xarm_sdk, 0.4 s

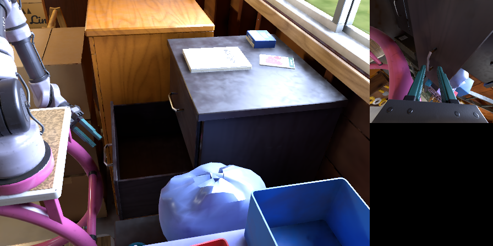R 391 184 139, 65 -56 -51, 62 0 79, 30. Camera 503 -757 903, 18 78 -60, 98 -20 3
arm.set_servo_cartesian([391.3, 183.9, 138.6, 123.2, 20.3, 62.1])
arm.set_gripper_position(316)

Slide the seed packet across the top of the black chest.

arm.set_servo_cartesian([417.7, 193.5, 230.5, 122.5, 18.2, 67.1])
